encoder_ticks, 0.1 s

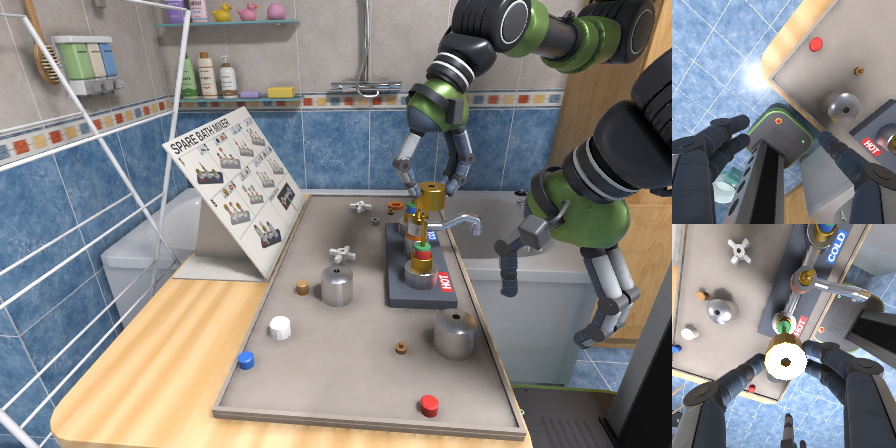R joints -40 10 90 -9 -61 -167, 487 95 207, 0 -1 -100, -88 -47 0, 37, tips 0 -27 145, 12 28 146, -12 27 146. L joints 27 -14 105 40 -83 99, 380 295 143, 0 0 -100, 61 -79 0, 74, tips 0 46 145, 12 -45 146, -12 -45 147. Torso joints 832. Base. Camera 567 650 406, 11 -90 -43, -99 -11 -3
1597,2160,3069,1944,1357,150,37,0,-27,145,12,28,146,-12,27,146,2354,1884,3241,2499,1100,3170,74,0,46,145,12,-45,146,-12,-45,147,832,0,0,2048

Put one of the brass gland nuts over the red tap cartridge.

1605,2159,3020,1937,1405,148,23,0,-11,140,12,13,142,-12,14,142,2354,1884,3242,2499,1099,3170,74,0,46,145,12,-45,146,-12,-46,146,832,0,0,2048
